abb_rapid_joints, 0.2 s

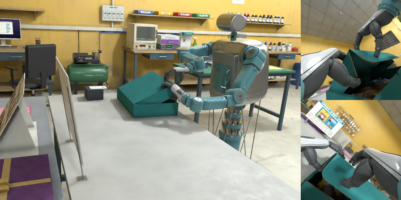R joints 92 -9 -94 81 18 -91 95, 578 123 183, 49 -1 -87, 87 -4 49, 59, tips 14 10 124, 22 84 125, 4 85 125. L joints 44 18 -3 56 -62 69 108, 621 172 138, 24 -89 -39, -47 24 -85, 67, tips 15 -13 124, 19 -95 126, 3 -95 126. Torso joints 281. Base. Camera 1344 1738 568, -35 -90 -27, -93 35 5
T_ROB_R: MoveAbsJ [91.6,-9.2,-93.7,80.6,17.7,-90.6,94.7], vmax, fine, tool0;
T_ROB_R: g_MoveTo 59.2;
T_ROB_R: Set_thumb [14.5,10.4,124.4];
T_ROB_R: Set_index [21.5,84.2,125.2];
T_ROB_R: Set_middle [4.3,84.9,125.0];
T_ROB_L: MoveAbsJ [43.7,17.9,-3.3,55.5,-61.6,68.6,108.3], vmax, fine, tool0;
T_ROB_L: g_MoveTo 67.0;
T_ROB_L: Set_thumb [15.1,-12.6,124.4];
T_ROB_L: Set_index [19.4,-94.7,126.0];
T_ROB_L: Set_middle [3.1,-94.7,125.6];
Set_torso [281.3];
Set_base [0.0,0.0,0.0];

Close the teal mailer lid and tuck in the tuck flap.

T_ROB_R: MoveAbsJ [89.5,-9.3,-93.2,78.6,14.4,-89.2,93.5], vmax, fine, tool0;
T_ROB_R: g_MoveTo 44.0;
T_ROB_R: Set_thumb [15.3,16.6,124.4];
T_ROB_R: Set_middle [3.8,85.3,125.0];
T_ROB_L: MoveAbsJ [43.3,18.2,-3.7,56.4,-61.9,68.5,108.9], vmax, fine, tool0;
T_ROB_L: g_MoveTo 52.3;
T_ROB_L: Set_thumb [18.1,-22.4,124.1];
T_ROB_L: Set_index [20.9,-88.2,126.5];
T_ROB_L: Set_middle [3.9,-90.8,125.5];
Set_base [0.1,0.0,0.0];
